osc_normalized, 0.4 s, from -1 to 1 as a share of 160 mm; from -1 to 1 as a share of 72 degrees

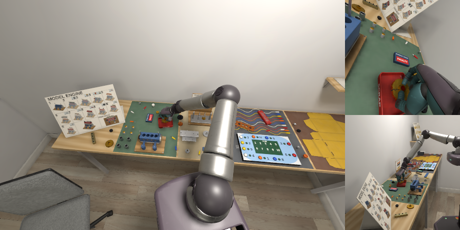R 642 25 37, 1 2 -100, 70 72 2, 7, tips 18 31 107, 19 61 108, 6 45 63, -10 42 56, -22 42 51. Base. Camera 17 134 879, 61 -16 -78, -25 -97 0

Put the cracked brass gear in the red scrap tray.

[-0.015, 0.003, -0.157, 0.000, 0.000, 0.000, 1.00, 0.000, 0.000, 0.000, 0.000, 0.000, 0.000, 0.000, 0.000, 0.000, 0.000, 0.000, 0.000, 0.000, 0.000, 0.000, 0.000, 0.000, 0.000]
